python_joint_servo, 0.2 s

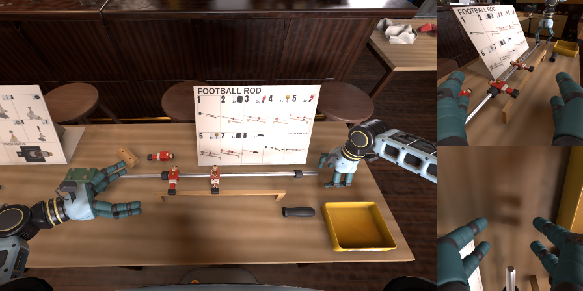R joints 53 66 -79 90 75 -67 -156, 445 -383 66, 0 1 -100, -100 -1 0, 57, tips 19 -36 131, 19 37 131, -19 36 131, -19 -36 131. L joints -37 20 28 120 104 -72 6, 343 239 193, 49 -83 -27, -86 -51 0, 112, tips 19 66 131, 19 -66 131, -19 -66 131, -19 66 131. Torso joints 821. Base. Head 0 54. Camera 125 -1 691, 58 0 -81, 0 -100 0
right.servo_j([0.925, 1.160, -1.377, 1.565, 1.317, -1.168, -2.726])
right.gripper.move(0.057)
right.move_thumb(0.019, -0.036, 0.131)
right.move_index(0.019, 0.037, 0.131)
right.move_middle(-0.019, 0.036, 0.131)
right.move_ring(-0.019, -0.036, 0.131)
left.servo_j([-0.642, 0.349, 0.485, 2.086, 1.823, -1.265, 0.111])
left.gripper.move(0.112)
left.move_thumb(0.019, 0.066, 0.131)
left.move_index(0.019, -0.066, 0.131)
left.move_middle(-0.019, -0.066, 0.131)
left.move_ring(-0.019, 0.066, 0.131)
torso.move(0.821)
base.move(0.000, 0.000, 0.000)
head.move(-0.001, 0.951)

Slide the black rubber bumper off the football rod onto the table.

right.servo_j([0.939, 1.142, -1.374, 1.628, 1.289, -1.205, -2.645])
right.move_middle(-0.019, 0.037, 0.131)
head.move(0.000, 0.949)
